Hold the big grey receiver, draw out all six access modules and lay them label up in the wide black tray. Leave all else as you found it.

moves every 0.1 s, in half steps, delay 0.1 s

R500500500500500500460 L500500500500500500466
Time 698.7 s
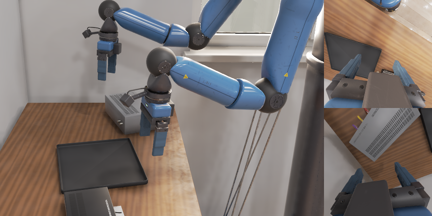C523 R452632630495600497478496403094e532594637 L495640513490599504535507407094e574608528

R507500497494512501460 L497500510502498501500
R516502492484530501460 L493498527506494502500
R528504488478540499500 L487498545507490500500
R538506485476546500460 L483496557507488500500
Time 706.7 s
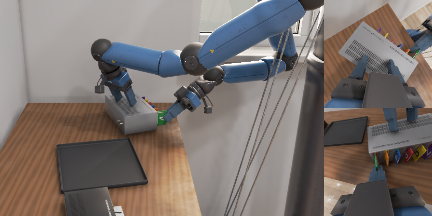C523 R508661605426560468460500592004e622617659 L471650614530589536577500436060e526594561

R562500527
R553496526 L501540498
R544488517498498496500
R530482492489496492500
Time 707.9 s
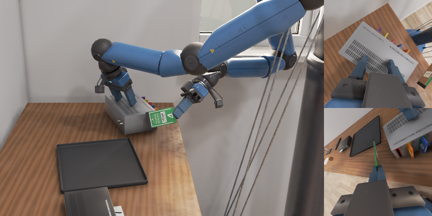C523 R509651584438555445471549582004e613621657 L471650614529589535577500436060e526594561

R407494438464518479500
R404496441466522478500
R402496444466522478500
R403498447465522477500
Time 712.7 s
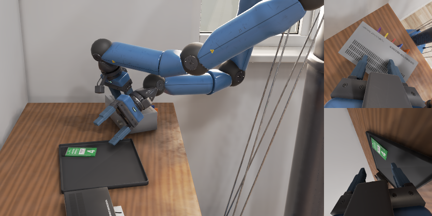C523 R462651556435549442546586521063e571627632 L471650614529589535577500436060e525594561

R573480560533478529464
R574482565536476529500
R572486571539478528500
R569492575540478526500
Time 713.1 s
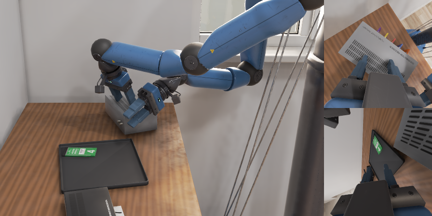C523 R480646570434550444521584550029e590627643 L471650614529589535577500436060e526594561

R568498576541478525500
R561506579542480523500
R555516581542480523500
R546526580544482522500
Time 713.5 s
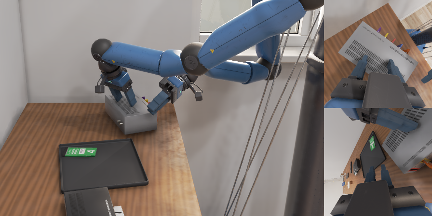C523 R496645587432554450496566575020e609623651 L471650614529589535577500436060e526594561

R537536576544482522500
R521546570543482519500
R509552566543484516500
R499552556541484515500
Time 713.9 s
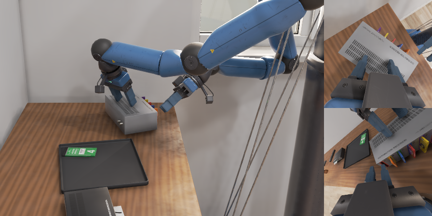C523 R504653603430558459476536590020e622618651 L471650614529589535577500436060e526594561

R490548545538484515500
R482538529537484514500
R479526515532484513500
R484514506520490507500
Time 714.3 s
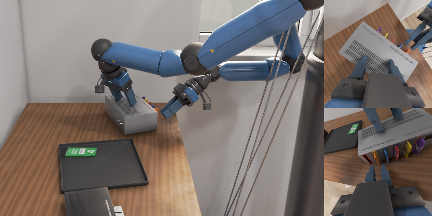C523 R503661611427560466462505592020e622618649 L471650614529589535577500436060e526594561

R490506503
hold
hold
hold
hold
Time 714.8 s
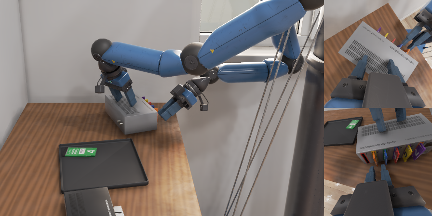C523 R502662611427560468459499591020e622619649 L471650614529589535577500436060e526594561

R480500493498500499500
R468498487
R465500487
R473504490498500499480
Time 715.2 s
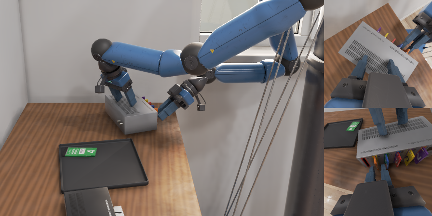C523 R498661609427560468460500591020e617621648 L471650614529589535577500436060e526594561

R482504494
R488504499
R492504501501500498500
hold
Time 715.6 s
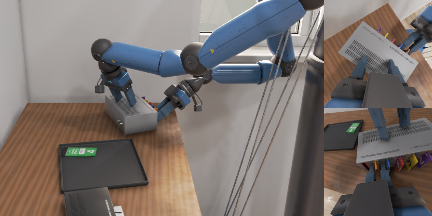C523 R496662608427560467459500591006e615621648 L471650614529589535577500436060e526594561

hold
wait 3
R499504504
R507504507
R516504512
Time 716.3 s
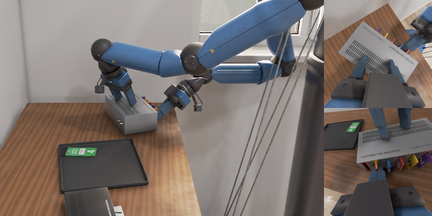C523 R497662608427560467459500591004e616621648 L471650614530589536577500436060e526594561

R525504516
R539504521
R542504523
R548504525 L501540498
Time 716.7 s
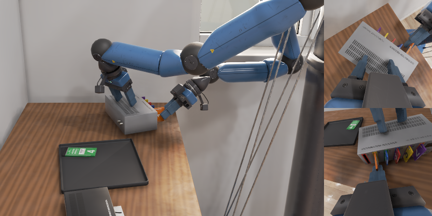C523 R505662612427560468459500591004e624617649 L471650614529589535577500436060e526594561

R553502529
R550496526
R539488518497500498500
R532482496489498492500
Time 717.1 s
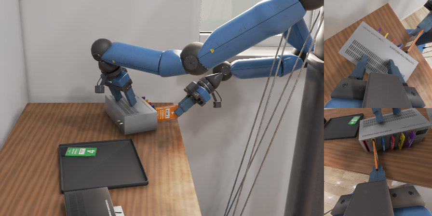C523 R517660617427560467459501591004e637610647 L471650614529589535577500436060e525594561

R531480471480494483500
R520480448475492480500
R506480433471492479500
R486482423468496479500
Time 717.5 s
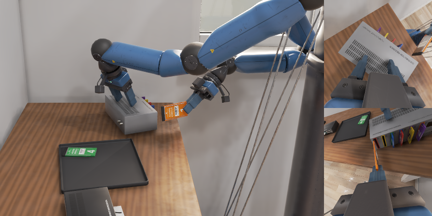C523 R523655607437562453457522587004e637609651 L471650614529589535577500436060e525594561

R466484417468498479500
R448488411466502478500
R437490410466506478500
R428492411466508478500
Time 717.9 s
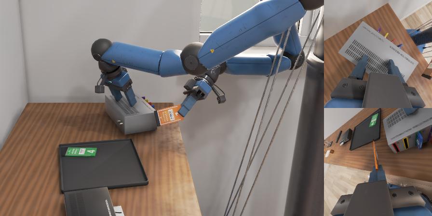C523 R515651587446558439464549579004e619619655 L471650614529589535577500436060e526594561

R424494418468510477500
R419496421468514477500
R417496423469514478500
R415498424469514478500
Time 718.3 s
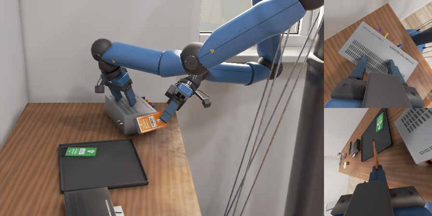C523 R499650569449551431481572567004e598626648 L471650614529589535577500436060e526594561

R412500427469516475500
R410502430470518476500
R409504432470518476500
R409504432472518475500
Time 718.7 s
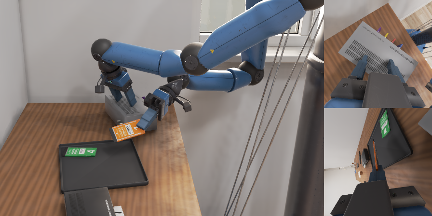C523 R481649553448544426503587549004e579628637 L471650614529589535577500436060e526594561

R409506432473518476500
R410506433475518477500
R414508438478518476500
R421512445478516476500
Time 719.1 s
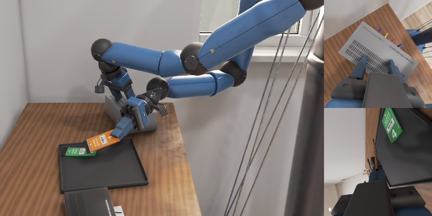C523 R465650539446539425522592533004e565625628 L471650614529589535577500436060e526594561

R431514452480516476500
R449518468482516477500
R466520483484516478500
R481516496489510487500
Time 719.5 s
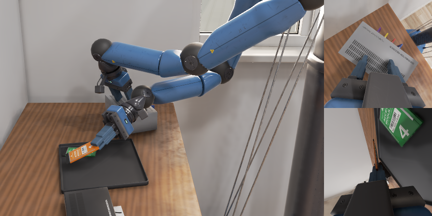C523 R453653529444538426543589514004e551619618 L471650614529589535577500436060e526594561

hold
hold
hold
R493520503
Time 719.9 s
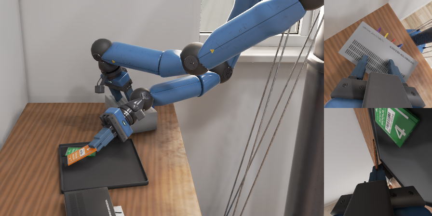C523 R453653529444537426544589512004e550619617 L471650614529589535577500436060e526594561

R493532503500500497540
R490524503500500497540
R492510501500500500540
R494506501500500500540
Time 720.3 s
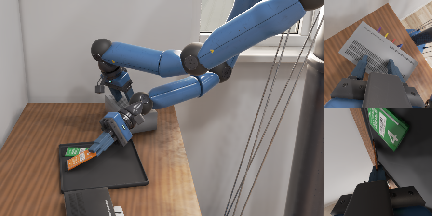C523 R453657530444537426544589512014e550618617 L471650614529589535577500436060e526594561

R494506501500500500540
R493504503500500500532
hold
hold
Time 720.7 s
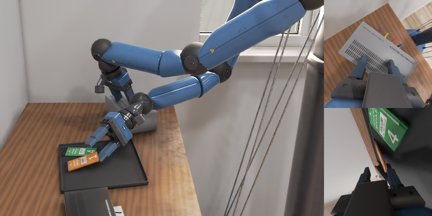C523 R453657530444537426544589512060e550619617 L471650614529589535577500436060e526594561

hold
hold
R504504501504500478500
R517504507510498463500
R528492525509496484500
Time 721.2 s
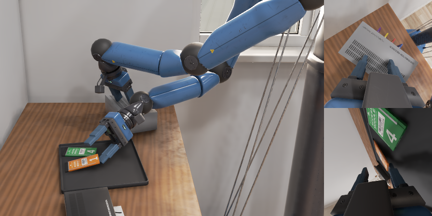C523 R455656530448544427552584514060e550618617 L471650614529589535577500436060e526594561

R544484542506490516460
R556482555508486530500
R561480566513484534500
R562478572517484532500
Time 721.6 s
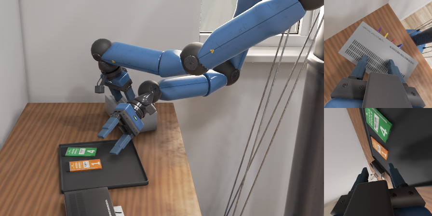C523 R466652540449544426541588524060e565625628 L471650614529589535577500436060e525594561

R561478576521484530500
R560482581526484529500
R558484584530484527500
R556486587531484525500
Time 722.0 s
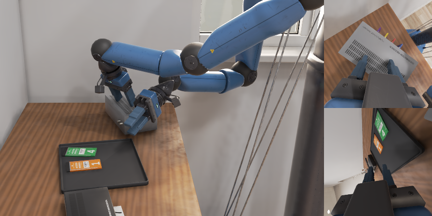C523 R481647557447545428517589543020e583628639 L471650614529589535577500436060e525594561

R553490590534486525500
R549496592534486525500
R547500596537486524500
R541508596539486521500
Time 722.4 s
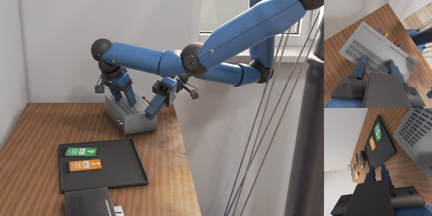C523 R494644577445553435495576565020e600626646 L471650614529589535577500436060e526594561

R535516599541486522500
R526528598541488522500
R515538595540490519500
R504546590542490518500
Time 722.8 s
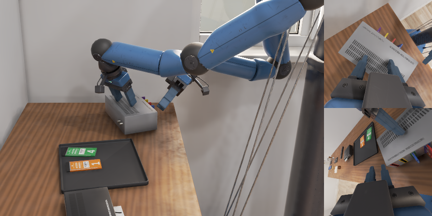C523 R503648598441561447478550583020e615622645 L471650614529589535577500436060e525594561

R496550581540490516500
R488550568540490516500
R483548554538488515500
R479536536537488514500
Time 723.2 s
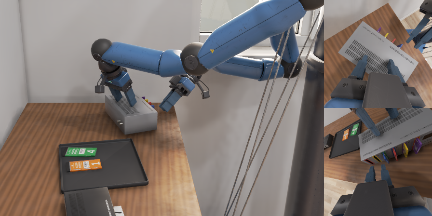C523 R503657614437567461466520592020e619620641 L471650614529589535577500436060e526594561

R475524521531490512500
R481514509519494508500
hold
hold
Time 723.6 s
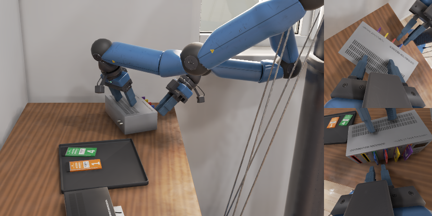C523 R500661618433568470459500591020e618621642 L471650614529589535577500436060e526594561

hold
hold
R477504494
R462504487
R462504487
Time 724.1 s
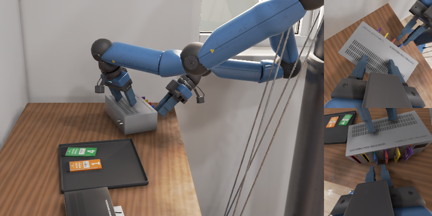C523 R498661617433568470459500591020e615622643 L471650614529589535577500436060e525594561

R471504492500500497480
R481502496
R488504499
hold
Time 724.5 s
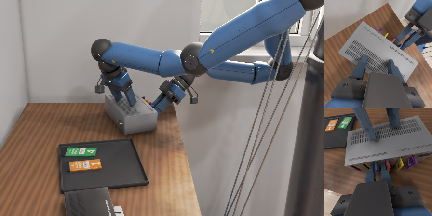C523 R494661615433568470459501591020e611623643 L471650614529589535577500436060e526594561

hold
hold
hold
hold
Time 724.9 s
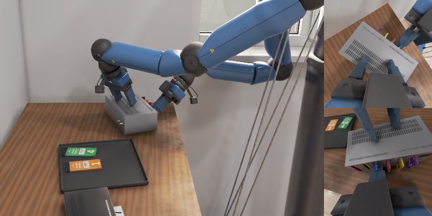C523 R494661615433568470459501591004e611623643 L471650614529589535577500436060e525593561

hold
R501504506
R507504507
R516504512
R525504516
R539504521 L500540497
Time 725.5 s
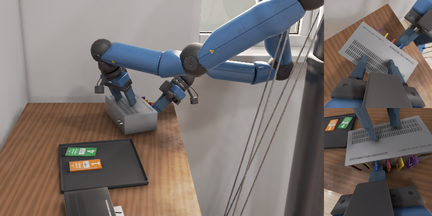C523 R495661615433568470459500591004e615622643 L471650614530588536577500436060e526594561

R544504524
R548504525 L500540500
R552502527
R550496526
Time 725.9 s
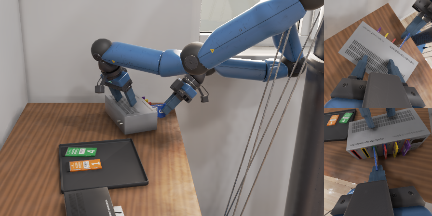C523 R507661621433568470459501591004e627617639 L471650614529589535577500436060e525593561

R540486519497502500500
R531468498489506502500
R526454474479508502500 L501540498
R517446456472506502500
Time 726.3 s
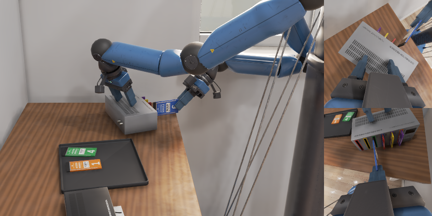C523 R518655622432566468462505592004e637610637 L471650614529589535577500436060e525593561

R503444441466504500500
R485452425462504497500
R469462413462502497500
R455474406463500493500
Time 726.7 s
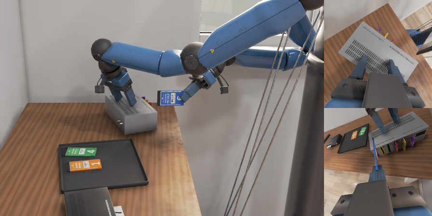C523 R518644608430556455465529589004e635611653 L471650614529589535577500436060e525594561

R446484404464502489500
R440492405465504487500
R437498406465504484500
R433504408466504483500
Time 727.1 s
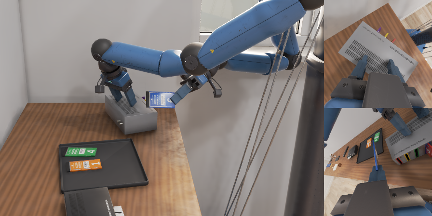C523 R508640586433547442471555578004e614621656 L471650614529589535577500436060e526594561

R433508412467504481500
R432512414468504479500
R429514414469506478500
R428514416469506475500
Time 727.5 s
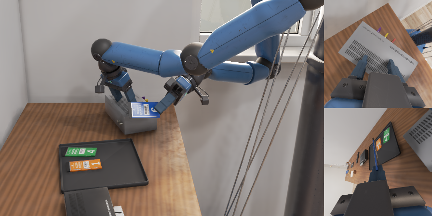C523 R495641566437540433482576563004e595627647 L471650614529589535577500436060e526594561

R428518416470504476500
R428520416472504475500
R428520419473506473500
R427520420474506474500
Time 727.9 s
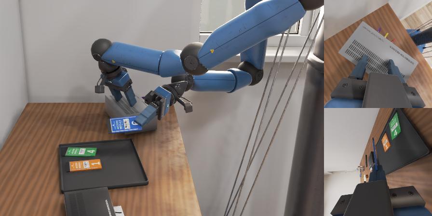C523 R481644546442536427500590544004e576627634 L471650614529589535577500436060e526594561

R427522420474504474500
R427524420475504472500
R427524423478506472500
R432526431481506472500
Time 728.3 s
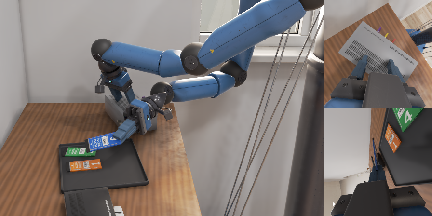C523 R467647527446532422519595526004e558622620 L471650614529589535577500436060e526594561

R440526439484506471500
R453526459484506474500
R469526478486504475500
R479520495492504484500
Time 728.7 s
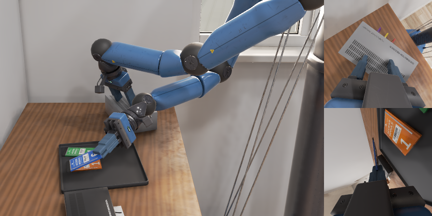C523 R457652515450532420539591513004e546614610 L471650614529589535577500436060e526594561

hold
hold
hold
hold
hold
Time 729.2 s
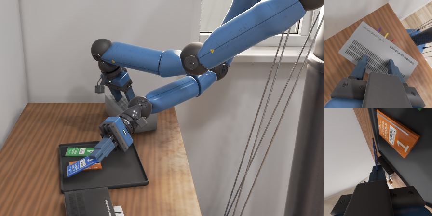C523 R456653514450533420543590510004e545614609 L471650614529589535577500436060e526594561

R493520503
R492532501498500499540
R492526501498500499540
R493512503501500498540
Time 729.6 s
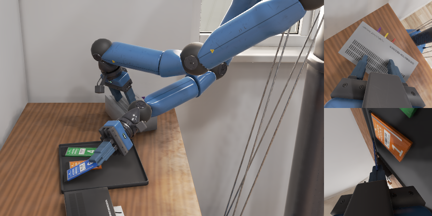C523 R456657514450532420543590510004e544613609 L471650614529589535577500436060e526594561

R493506503501500498540
R493504503500500500540
R493504503500500500531
hold
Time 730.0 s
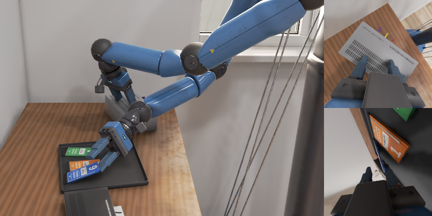C523 R456657515450533420543590510053e544613609 L471650614529589535577500436060e526594561

hold
hold
hold
R503504500502498484500
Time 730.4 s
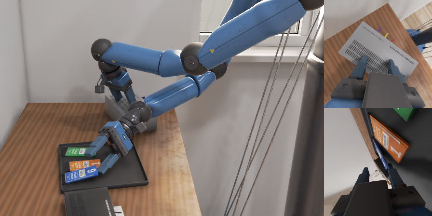C523 R456657515450533420543590510055e544613609 L471650614529589535577500436060e526594561

R510504503506498467500
R517500514508498471500
R529490535507496497500
R543482556506490519465
